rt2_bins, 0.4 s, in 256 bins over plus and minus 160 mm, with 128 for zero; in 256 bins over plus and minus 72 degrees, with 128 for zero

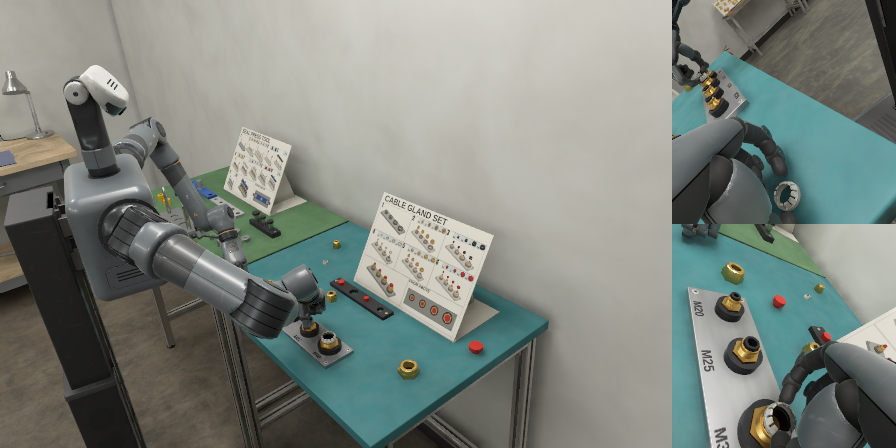R 449 -77 48, -3 0 -100, 58 82 -2, 14, tips 17 25 108, 26 66 109, 6 44 70, -13 40 63. L 341 326 0, 0 0 -100, -1 100 0, 20, tips 17 -20 107, 26 -70 109, 6 -44 75, -13 -40 67. Base. Camera 68 -1247 959, 34 82 -45, 90 -42 -9

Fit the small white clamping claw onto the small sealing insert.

0 128 128 126 128 128 128 225 128 128 128 128 128 128 128 128 128 128 128 128 128 128 127 128 128 128 209 128 126 128 128 128 128 128 128 129 128 128 128 128 128 128
